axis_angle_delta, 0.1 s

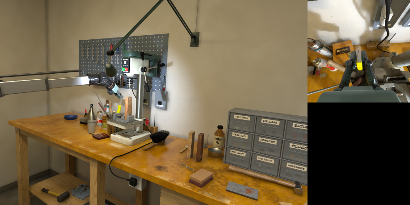R 1092 -183 1186, 76 23 -61, 27 -96 -2, 14. Base. Camera 262 -1541 1372, 65 75 -14, 76 -65 5

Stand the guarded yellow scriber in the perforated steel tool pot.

position: -0.9 -0.2 -3.7; rotation: -0.08 0.99 -0.09 0.4; gripper: 0.9
base: 0.0 0.0 0.0
